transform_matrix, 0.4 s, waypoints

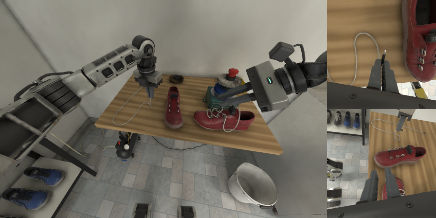R 384 -168 216, 25 70 -66, 94 0 35, 15. L 532 83 111, 5 -3 -100, -44 -90 1, 4. Base. Camera 121 4 431, 71 3 -71, 5 -100 0
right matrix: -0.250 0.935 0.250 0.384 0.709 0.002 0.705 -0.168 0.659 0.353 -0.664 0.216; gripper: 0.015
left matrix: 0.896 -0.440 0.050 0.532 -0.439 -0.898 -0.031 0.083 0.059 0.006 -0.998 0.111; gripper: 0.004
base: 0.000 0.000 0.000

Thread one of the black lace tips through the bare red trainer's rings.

right matrix: -0.250 0.935 0.250 0.398 0.710 0.002 0.704 -0.148 0.659 0.353 -0.664 0.197
left matrix: 0.585 -0.793 0.171 0.510 -0.773 -0.609 -0.178 0.067 0.245 -0.028 -0.969 0.117; gripper: 0.000
